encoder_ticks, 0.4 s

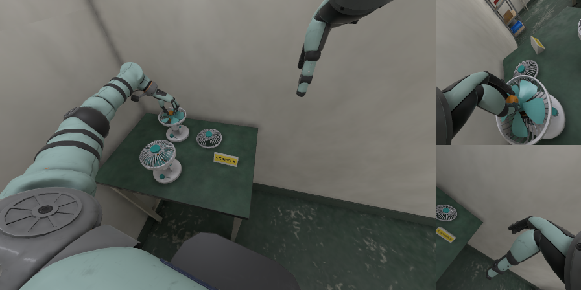R joints 142 50 -89 106 -108 97 -124, 405 -3 467, 0 0 -100, 100 0 0, 81, tips 13 -10 103, 18 89 104, 3 90 105. L joints 57 63 -36 41 138 -99 -49, 559 467 151, 0 0 -100, -46 89 0, 17, tips 14 -24 105, 18 -52 105, 3 -54 105. Torso joints 271. Base. Camera 117 32 593, 58 26 -77, 37 -93 -4
3661,2612,1036,3257,819,3153,640,81,13,-10,103,18,89,104,3,90,105,2700,2759,1641,2520,3616,924,1491,17,14,-24,105,18,-52,105,3,-54,105,271,0,0,2048

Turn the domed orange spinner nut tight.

3662,2615,1037,3259,819,3154,641,81,13,-10,103,18,89,104,3,90,105,2572,2892,1616,2832,3409,1299,1853,23,15,-20,104,18,-58,105,3,-59,105,271,0,0,2048
